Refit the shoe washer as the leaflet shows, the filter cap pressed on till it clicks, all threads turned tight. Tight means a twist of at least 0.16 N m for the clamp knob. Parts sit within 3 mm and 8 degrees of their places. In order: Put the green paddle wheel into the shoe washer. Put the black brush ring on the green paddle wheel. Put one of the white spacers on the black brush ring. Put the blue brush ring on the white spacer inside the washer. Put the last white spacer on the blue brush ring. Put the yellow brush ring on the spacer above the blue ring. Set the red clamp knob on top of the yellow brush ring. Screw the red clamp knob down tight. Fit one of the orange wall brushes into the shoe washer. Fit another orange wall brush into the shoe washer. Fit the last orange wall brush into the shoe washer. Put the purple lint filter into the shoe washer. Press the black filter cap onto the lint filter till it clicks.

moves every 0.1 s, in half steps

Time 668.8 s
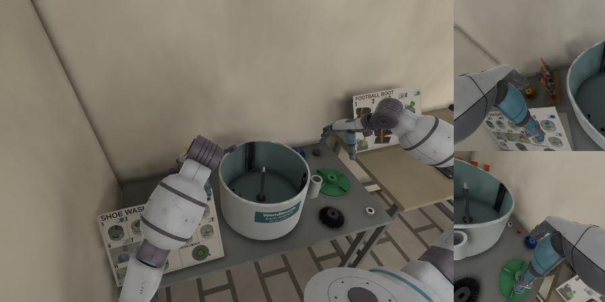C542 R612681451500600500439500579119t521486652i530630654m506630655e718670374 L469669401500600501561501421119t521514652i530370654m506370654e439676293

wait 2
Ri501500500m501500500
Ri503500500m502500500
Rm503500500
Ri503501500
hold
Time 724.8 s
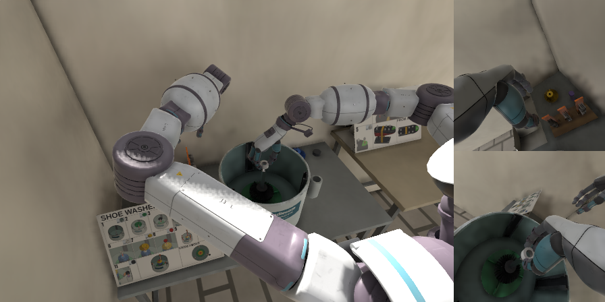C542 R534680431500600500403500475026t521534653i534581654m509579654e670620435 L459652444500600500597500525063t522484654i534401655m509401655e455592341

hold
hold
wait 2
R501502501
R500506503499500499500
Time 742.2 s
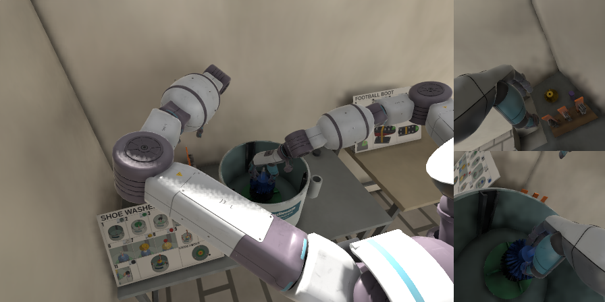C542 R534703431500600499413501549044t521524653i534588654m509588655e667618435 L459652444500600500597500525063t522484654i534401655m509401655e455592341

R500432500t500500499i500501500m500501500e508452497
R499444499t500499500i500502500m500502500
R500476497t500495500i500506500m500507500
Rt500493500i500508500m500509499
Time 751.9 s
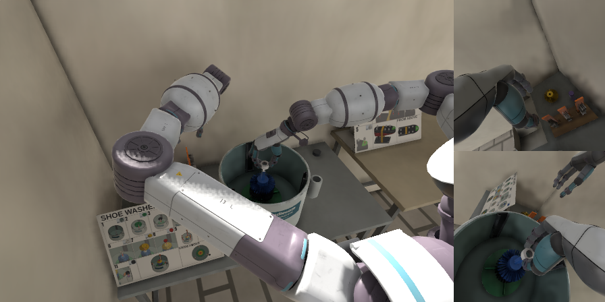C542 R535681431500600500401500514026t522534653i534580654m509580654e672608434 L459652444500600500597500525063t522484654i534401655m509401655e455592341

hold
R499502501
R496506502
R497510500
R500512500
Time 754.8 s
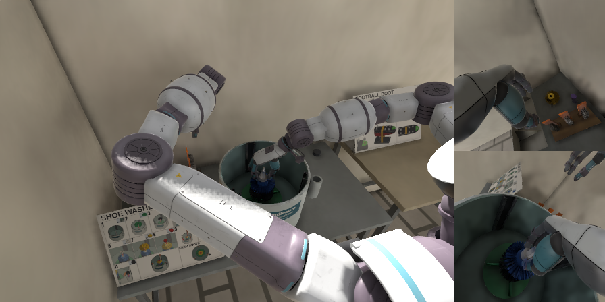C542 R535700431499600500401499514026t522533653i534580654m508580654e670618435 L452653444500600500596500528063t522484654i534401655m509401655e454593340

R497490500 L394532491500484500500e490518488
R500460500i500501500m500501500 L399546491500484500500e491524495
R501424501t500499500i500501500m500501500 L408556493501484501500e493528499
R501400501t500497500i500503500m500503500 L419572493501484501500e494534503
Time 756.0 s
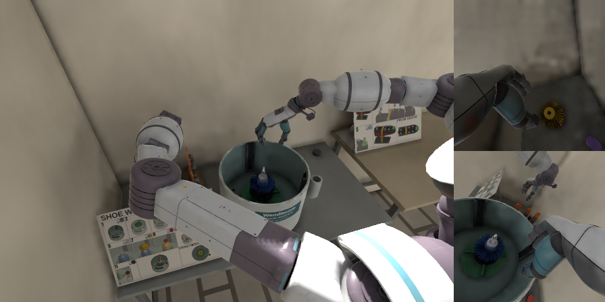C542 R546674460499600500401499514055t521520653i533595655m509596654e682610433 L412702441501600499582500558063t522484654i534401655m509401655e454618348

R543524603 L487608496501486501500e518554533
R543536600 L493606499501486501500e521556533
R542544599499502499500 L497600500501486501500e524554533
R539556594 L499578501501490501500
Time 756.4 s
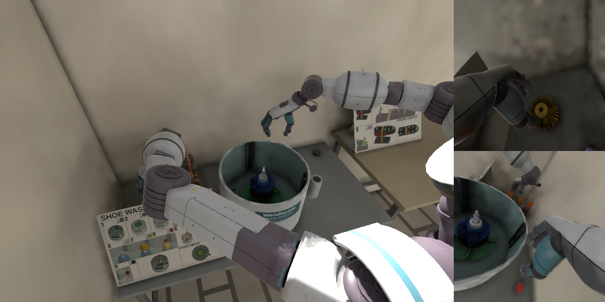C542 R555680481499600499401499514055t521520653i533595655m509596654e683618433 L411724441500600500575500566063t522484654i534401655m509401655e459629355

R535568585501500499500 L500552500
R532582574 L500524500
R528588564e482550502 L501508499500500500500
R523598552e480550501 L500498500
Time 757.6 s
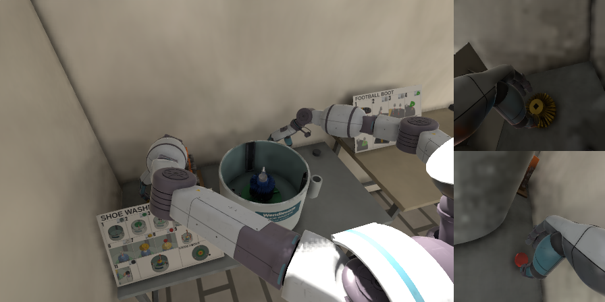C542 R565733505500600500401500514055t521520653i533595655m509596654e670650432 L410730441500600500574500567063t522484654i534401655m509401655e461633357

R501512499
hold
hold
hold
hold
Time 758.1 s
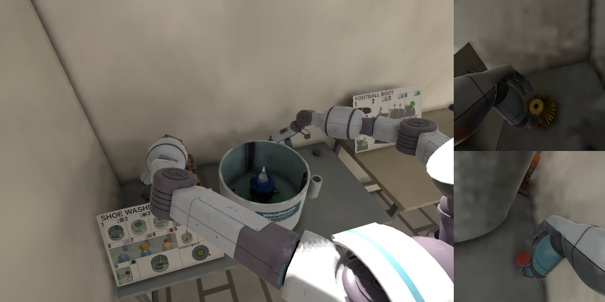C542 R565735505500600500401500514055t521520653i533595655m509596654e670651431 L411730441500600500574500567063t522484654i534401655m509401655e461633357

L497518494
L495534490t500494500i500503500m500503500
L497546492t500499500i500501500m500501500
L499546499t500497500i500502500m500502500
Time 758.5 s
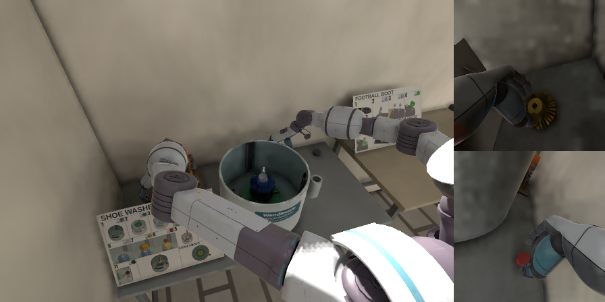C542 R565735505500600500401500514055t521520653i533595655m509596654e671651431 L410736439500600500574500567058t522480654i534402655m509403655e461637357

L500538500t500500499
R500500500 L500528500
L501514501t500501500
L500510500
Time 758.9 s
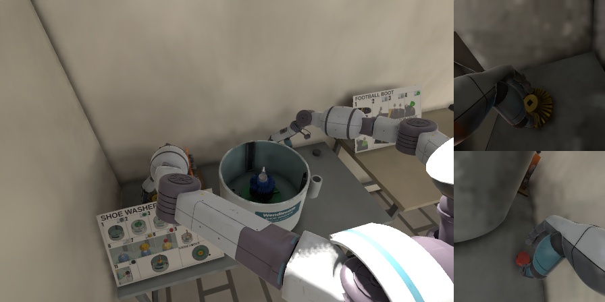C542 R565735505500600500401500514055t521520653i533595655m509596654e670651431 L410742440500600500574500567057t522480653i534403655m509403654e463641358

hold
hold
hold
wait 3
L500498497
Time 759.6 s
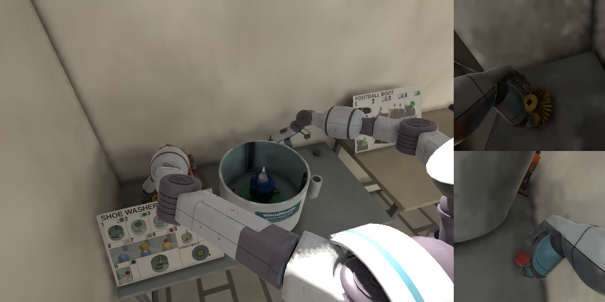C542 R565735505500600500401500514055t521520653i533595655m509596654e670651431 L410743440500600500574500567058t522481653i534403655m509403654e463641359

hold
hold
hold
Lt500498500i500502500m500502500
Lt500495500i500505500m500505500
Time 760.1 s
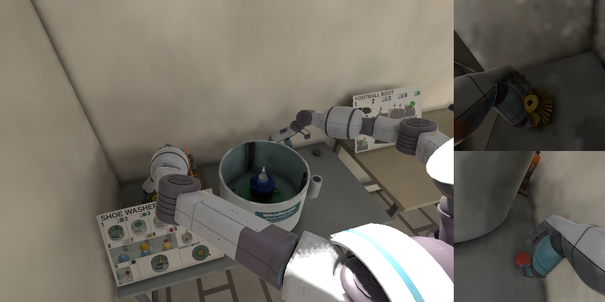C542 R565735505500600500401500514055t521520653i533595655m509596654e670651431 L410743439500600500574500567057t522481653i534403655m509404654e463641358

Li500505500
Lt500495500i500505500m500505500
Lt500496500i500505500m500505500
Lt500496500i500505500m500505500
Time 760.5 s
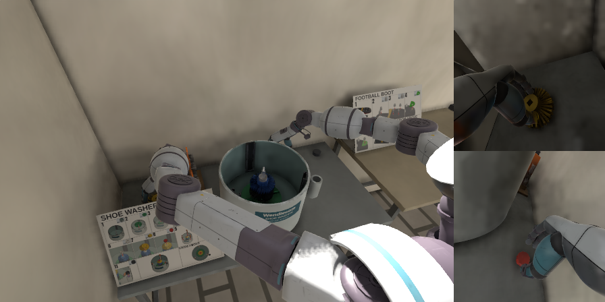C542 R565735505500600500401500514055t521520653i533595655m509596654e670651431 L410743439500600500574500567045t522475653i534410655m509410654e463641358

Lt500496500i500505500m500505500
Lt500501500i500500499m500501500
Lt500493499i499503499m500502499
Lt501486497i499506499m500505498
L500496500t501481496i499509498m500508497
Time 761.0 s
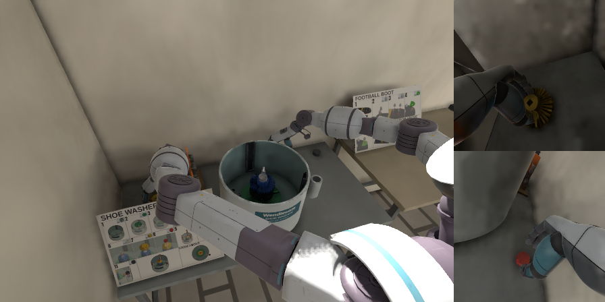C542 R565735505500600500401500514055t521520653i533595655m509596654e670651431 L410743439500600500574500567042t522475653i534412654m509413654e463641358

L501466501499508501500e487468488
L503434500500518500500t501483496i499511498m500509497e469442468
L506410500500528500500m500508498e460428455
L506404497500534500500
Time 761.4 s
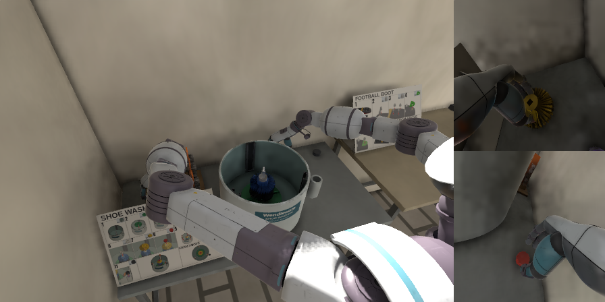C542 R565735505500600500401500514055t521520653i533595655m509596654e671651432 L410734440500600500579500561040t521473653i534412654m509414654e458631353

L513406498499538499500
L515408498500538497500
L524410501500538497500e470444439
L531410499499538499500e475444444
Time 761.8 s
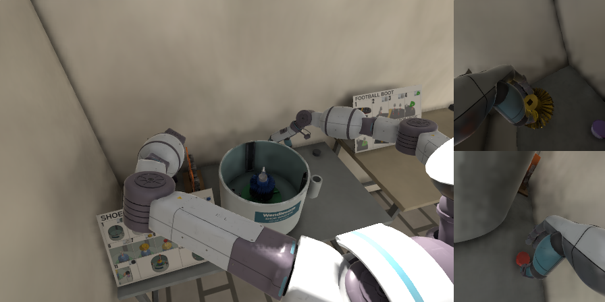C542 R565735505500600500401500514055t521520653i533595655m509596654e671651431 L414712439500600500594500535040t521473653i534412655m509414654e450620340

L538414497499540499500e477454443
L542418496501540499500e477464440
L549422497501538499500e481466444
L555424500500538497500e486466451
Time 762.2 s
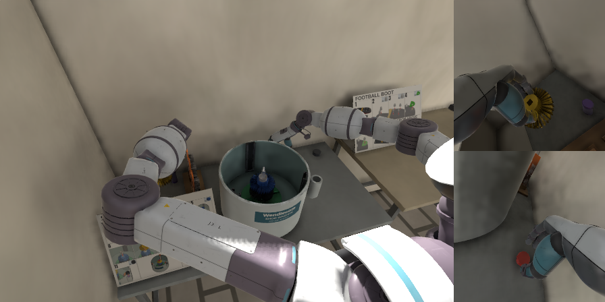C542 R565735505500600500401500514055t521520653i533595655m509596654e671652432 L421697438499600500599501510040t521473653i534412655m509414654e446611328

L562430498499538499500
L566438496499538499500t502482497
L572442496499540499500
L575446496500540497500
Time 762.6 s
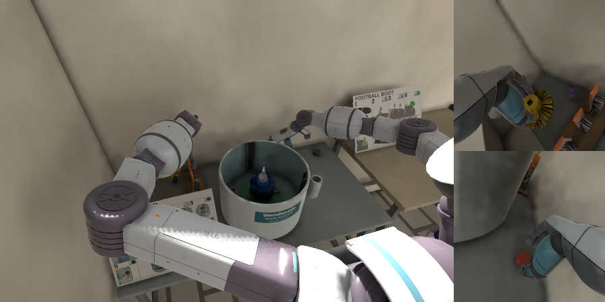C542 R565735505500600500401500514055t521520653i533595655m509596654e670651431 L436682438499600500598501479040t521473653i534412655m509414654e443606320

L581450496500538497500e495484470
L582456494500538497500e496484475
L586462496500538497500e498484479
L588468494500538497500
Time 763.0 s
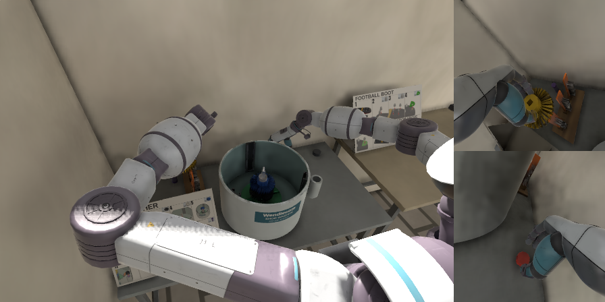C542 R565735505500600500401500514055t521520653i533595655m509596654e670651431 L453672437499600500588501453040t521473653i534412655m509414654e442603314

L589474496499540499500
L589476496499540499500
L592480495500540497500e501492496
L592482495500538497500e501486496
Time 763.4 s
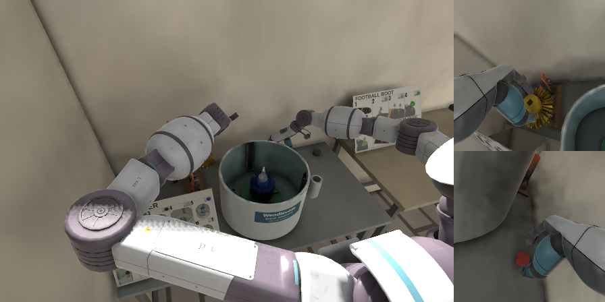C542 R565735505500600500401500514055t521520653i533595655m509596654e671651432 L471667435499600500572501430040t521473653i534412655m509414654e442602312

L593484497500538497500
L595488495500540497500
L595494495500540497500
L595496495500540497500t503482496e505492513
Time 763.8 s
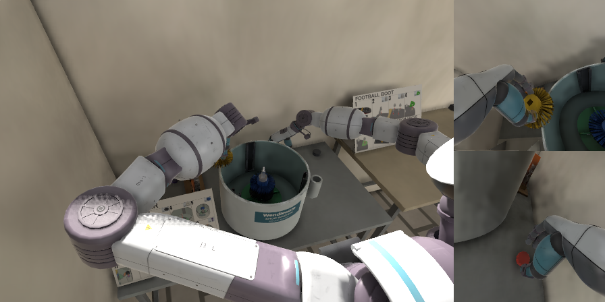C542 R565735505500600500401500514055t521520653i533595655m509596654e671651431 L491665434499600501550501413040t521473653i534412655m509414654e443601313

L593496497500538497500e506488517
L595496495500538497500e508490521
L595500495499538499500e507496525
L593504494499540499500e509492528
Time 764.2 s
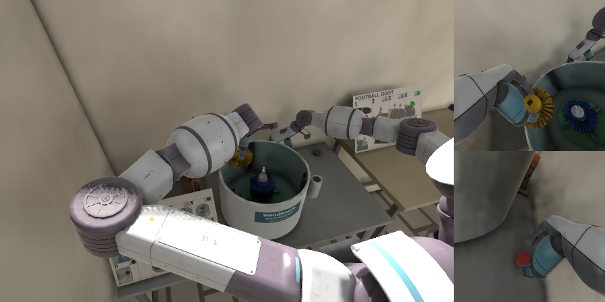C542 R565735505500600500401500514055t521520653i533595655m509596654e671651431 L510664433499600500524501403040t522473653i534412655m509414654e444599317

L592508495500540497500e511490529
L592512495500538497500
L585522497500536497500
L573532498500534497500
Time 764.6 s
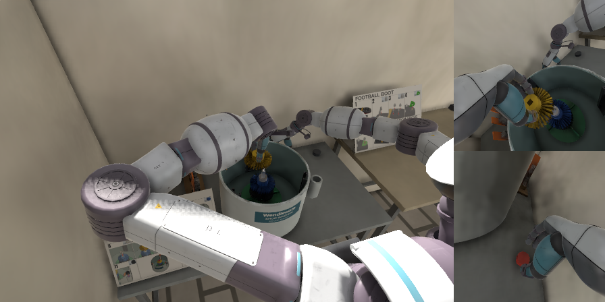C542 R565735505500600500401500514055t521520653i533595655m509596654e671651432 L529667432499600501497501400040t522473653i534412655m509414654e446598324

L542538499500524497500
L517536499
L500524500e500506503
hold
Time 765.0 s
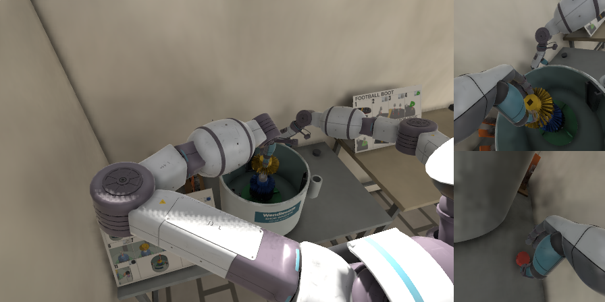C542 R565735505500600500401500514055t521520653i533595655m509596654e671651432 L534673432499600500486500401040t522473653i534412655m509414654e447600327

hold
hold
hold
hold
hold
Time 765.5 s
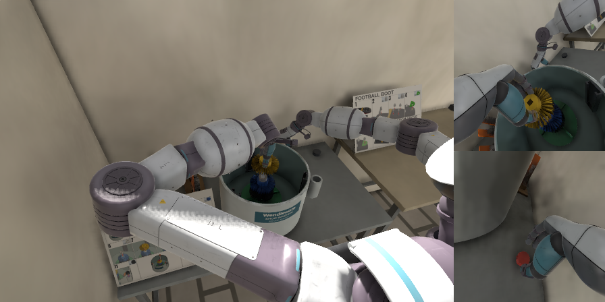C542 R565735505500600500401500514055t521520653i533595655m509596654e671651432 L534673432500600501486501401040t522473653i534412655m509414654e447600327

L497504500501502499500
L494508500503502497500
L494510500
L497510500
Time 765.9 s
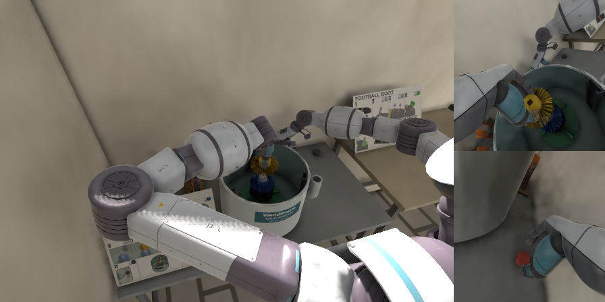C542 R565735505500600500401500514055t521520653i533595655m509596654e671651432 L533675432501600502486502401040t522473653i534412655m509414654e446602326

L499512501
L501512501
L500512500
L500512500
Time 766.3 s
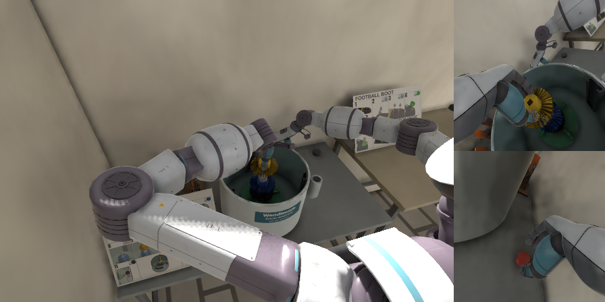C542 R565735505500600500401500514055t521520653i533595655m509596654e671651432 L533677432501600502486502401040t522473653i534412655m509414654e446603326

L500512500
L500510500
L500512500
L500512500
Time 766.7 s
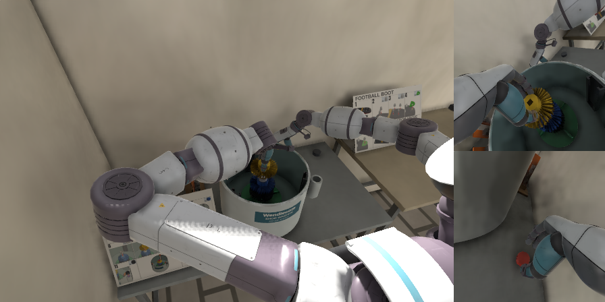C542 R565735505500600500401500514055t521520653i533595655m509596654e671651432 L533680432501600502486502401040t522473653i534412655m509414654e446604327

L501512499
L500512500
L500510500
hold
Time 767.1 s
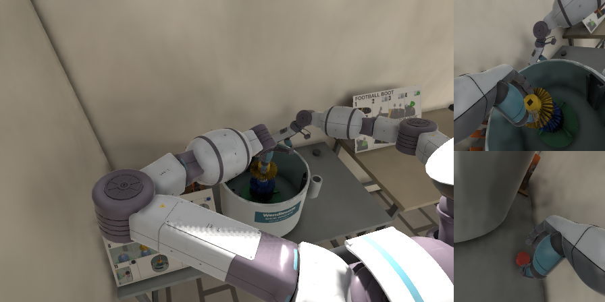C542 R565735505500600500401500514055t521520653i533595655m509596654e671651432 L533682432501600502486502401040t522473653i534412655m509414654e446605327

hold
hold
L501516499e500504503
L501532499501500499500e499506501
L501536499e499512504
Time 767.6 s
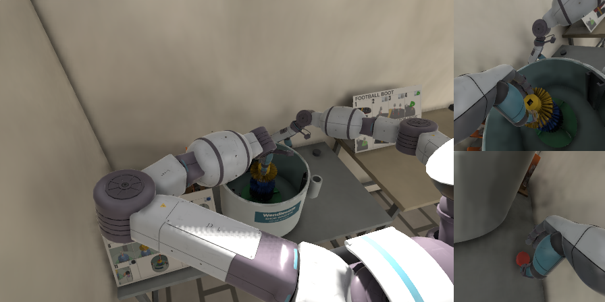C542 R565735505500600500401500514055t521520653i533595655m509596654e671651432 L534685432502600502486502401040t522473653i534412655m509414654e446606328

L500528500
hold
L501508499
hold
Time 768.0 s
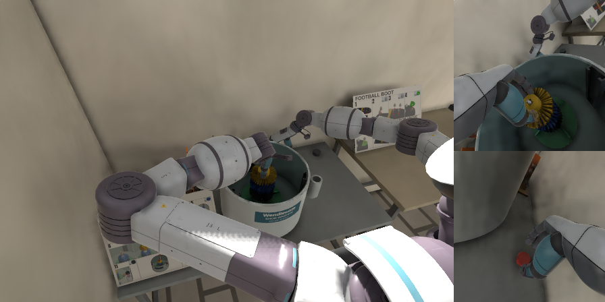C542 R565735505500600500401500514055t521520653i533595655m509596654e670651431 L533689432502600502486503401040t522473653i534412655m509414654e446608328

hold
R500512503t500502500i500498500m500499500
R499526507499500499500i500499500
R500540506t501508500i500497500m500497500
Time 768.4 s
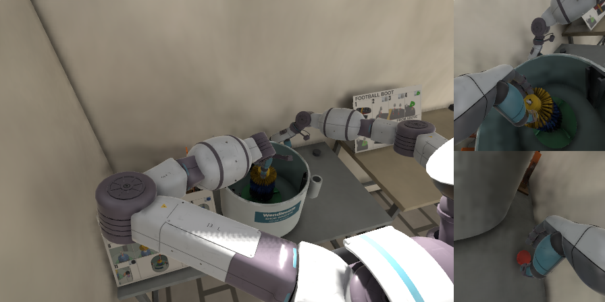C542 R565738506500600500401500514052t521522653i533594655m509595654e669653431 L534689432502600502486503401040t522473653i534412655m509414654e446608328

R500542503t500502500i500499500m500498500
R500538497t500505500i500497500m500498500
R500526500t500498500i501500500
R500514500t500498500i500501500
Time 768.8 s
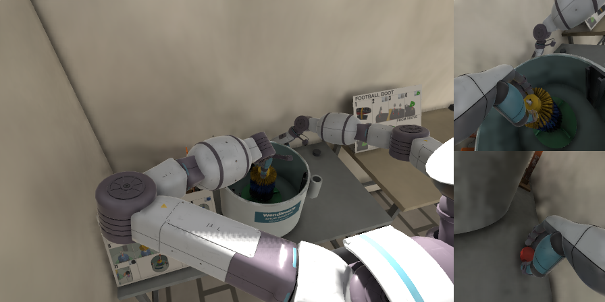C542 R565745506500600500401500514046t522526653i534592655m509593654e666658430 L533689432502600502486503401040t522473653i534412655m509414654e446608328

R500510500i500501500
R500504500m500501500
R500502500
hold
hold
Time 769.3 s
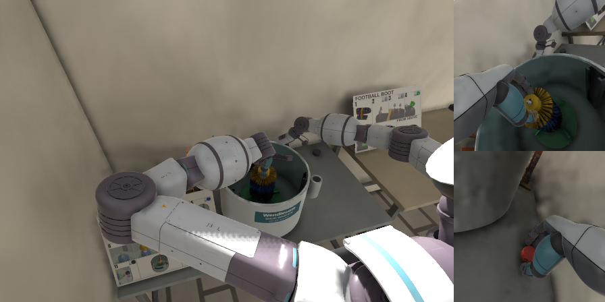C542 R565746506500600500401500514050t521523653i534593655m509593654e666659430 L533689432502600502486503401040t522473653i534412655m509414654e446608328

Rt500501500i500498500m500499500 Lt501487497i499508498m500506498
Rt500505500i500495500m500496500 Lt500496499i500503499m500502499
Ri500495500 Lt500501500i500499500m500499500
Rt500504500i500495500m500496500
Rt500503500i500495500m500496500 Li500499500m500499500
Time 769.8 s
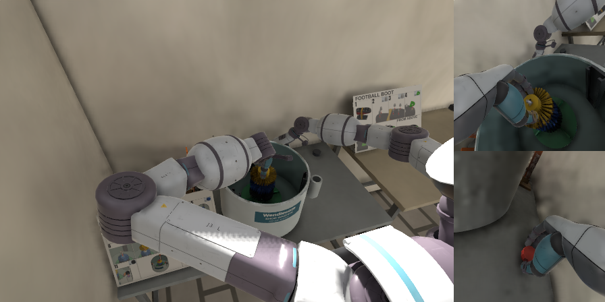C542 R565746506500600500401500514040t522528653i534588655m509589654e666659430 L534689432502600502486503401044t522475653i534411655m509412654e446608328

Rt500503500i500495500m500496500 Lt501500500i500499500m500499500
Rt500503500i500495500m500496500 Lt500503500i500497500m500497500
Rt500499500i500501500m500496500 Lt500507500i500494500m500492500
Ri500501500m500496500 Lt500507500i500493500m500491500
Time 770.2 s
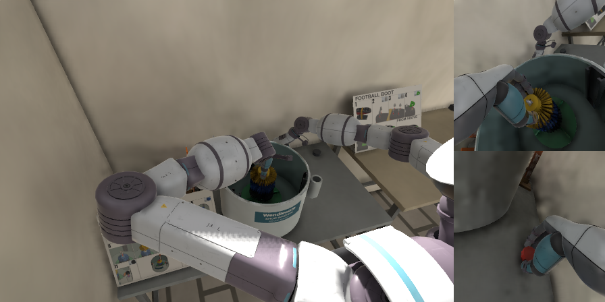C542 R565746506500600500401500514036t522529653i534584655m509585654e666659430 L534689432502600502486503401047t522477653i534409655m509410654e446608328

Rt500507499i499496499m500499499 Lt500504500m500494500
Rt501514498i499492499m500497499 Lt500501500
Rt500510498i500495499m500499499
R500494500t501510498i500495499m500497499 L500494500t500499500i499500500
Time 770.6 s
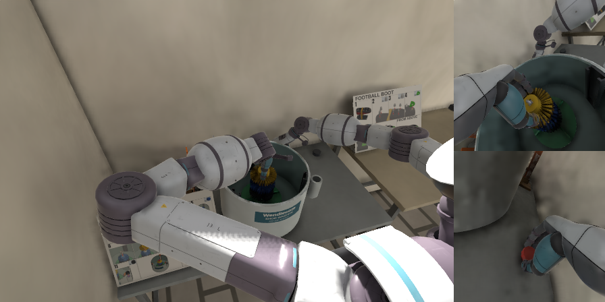C542 R565746506500600500401500514034t521530653i534583655m509585654e666659430 L534689432502600502486503401059t522482653i534403655m509403654e446608328

R500462500500496500500t501511498i499494499m500495499e510474507 L500464500
R499426499500492500500i499493498m500495498e516456512 L496432502500502500500
R498396496500486500500t501512497m500494498e515446514 L477420504500512500500
R498390490499482501500t501513497i499492498e515448511 L455432502499524501500
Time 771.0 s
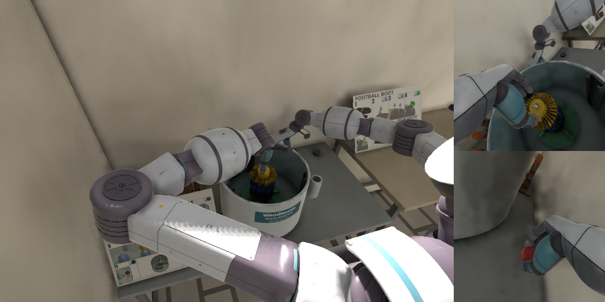C542 R565734506500600500400500509033t521530653i534583655m509584654e668651432 L532678432502600502482503402058t522481653i533403655m509403654e445604325

R494386489499482501500t502515497m500494498e512446511 L429456505499532501500
R492390485499480499500t502517496i499491498m500493498e509448508 L414478507499536499500
R489390479499480499500e506448508 L406492510499538499500
R486390471499480499500e504448507 L404496509499538499500
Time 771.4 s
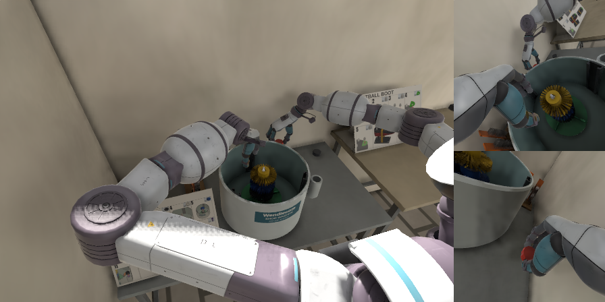C542 R564711502500600500400500495033t521531653i534583655m509584654e671641434 L516672433502600502459502409058t522481653i533403655m509403654e442604314

R483394462497480500500e504450504 L408498507497538500500
R482398455497480500500e502452504 L408498507499538501500
R478404447497480500500e503456503 L407502509499538501500
R474410437500480500500e503458503 L405504507500538500500
